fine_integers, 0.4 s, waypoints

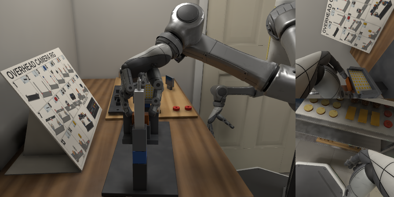R 300 -20 556, -62 1 -78, 73 36 -58, 104, tips 9 -10 133, 25 112 135, 7 113 135, -11 113 131. L 281 831 986, -30 49 -82, -84 -54 -2, 23, tips 14 -22 134, 17 -72 136, 7 -49 67, -11 -47 60. Base. Camera 7 1220 1177, 51 -79 -33, -84 -54 0
29953,-1995,55579,-14379,-20900,4901,10370,875,-1003,13305,2487,11228,13491,650,11270,13533,-1136,11312,13133,28069,83100,98563,-24076,12998,7448,2259,1385,-2188,13419,1734,-7236,13589,712,-4897,6735,-1145,-4687,6008,0,0,0

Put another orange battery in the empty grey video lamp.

29954,-2015,55575,-14375,-20899,4894,10370,876,-993,13308,2491,11221,13493,655,11266,13535,-1140,11305,13136,33161,78704,101307,-23619,14189,6671,4037,1138,-1006,13425,1615,-8805,13588,713,-4860,7427,-1143,-4523,6700,-2,3,1
